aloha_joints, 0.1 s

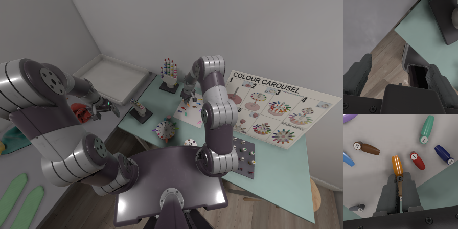R joints 0 47 12 88 0 33 -26, 510 -193 41, 0 0 -100, -44 90 0, 11. L joints 19 9 19 111 0 40 -19, 378 299 183, 1 0 -100, 0 -100 0, 94. Torso joints 785. Base. Camera 10 -9 748, 50 -7 -87, -14 -99 0
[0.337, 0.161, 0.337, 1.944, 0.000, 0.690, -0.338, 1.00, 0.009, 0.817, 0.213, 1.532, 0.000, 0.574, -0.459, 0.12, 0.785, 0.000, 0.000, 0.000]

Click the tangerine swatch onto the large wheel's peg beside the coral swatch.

[0.338, 0.161, 0.337, 1.944, 0.000, 0.689, -0.338, 1.00, -0.048, 0.689, 0.264, 1.685, -0.001, 0.503, -0.402, 0.00, 0.785, 0.000, 0.000, 0.000]
